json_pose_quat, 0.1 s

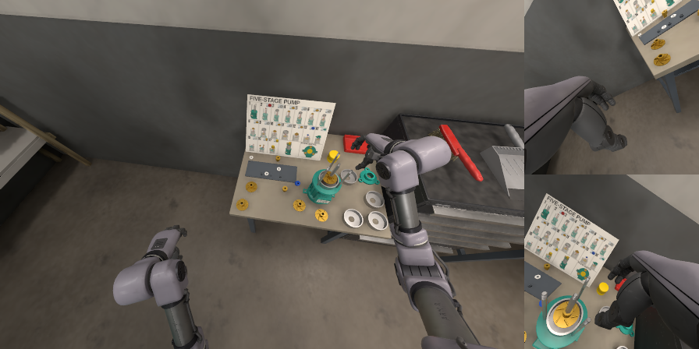R 533 -395 1064, 12 12 -99, 97 -24 9, 66, tips 15 4 124, 24 85 125, 5 87 125, -11 40 66, -27 37 59. L 346 261 914, -1 5 -100, -100 2 1, 59, tips 15 -10 125, 24 -84 126, 5 -84 125, -14 -85 122, -36 -84 109. Base. Camera 225 -10 1574, 48 -7 -87, -14 -99 0
{"right": {"position": [0.533, -0.395, 1.064], "rotation": [0.008, -0.783, -0.616, -0.084], "gripper": 0.066, "thumb": [0.015, 0.004, 0.124], "index": [0.024, 0.085, 0.125], "middle": [0.005, 0.087, 0.125], "ring": [-0.011, 0.040, 0.066], "little": [-0.027, 0.037, 0.059]}, "left": {"position": [0.346, 0.261, 0.914], "rotation": [0.014, -0.700, 0.714, 0.024], "gripper": 0.059, "thumb": [0.015, -0.010, 0.125], "index": [0.024, -0.084, 0.126], "middle": [0.005, -0.084, 0.125], "ring": [-0.014, -0.085, 0.122], "little": [-0.036, -0.084, 0.109]}, "base": [0.000, 0.000, 0.000]}

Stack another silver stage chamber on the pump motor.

{"right": {"position": [0.535, -0.405, 1.059], "rotation": [-0.005, -0.785, -0.613, -0.090], "gripper": 0.047, "thumb": [0.015, 0.015, 0.124], "index": [0.023, 0.074, 0.125], "middle": [0.005, 0.077, 0.125]}, "left": {"position": [0.346, 0.262, 0.915], "rotation": [0.015, -0.700, 0.714, 0.025], "gripper": 0.060, "thumb": [0.015, -0.009, 0.125]}}
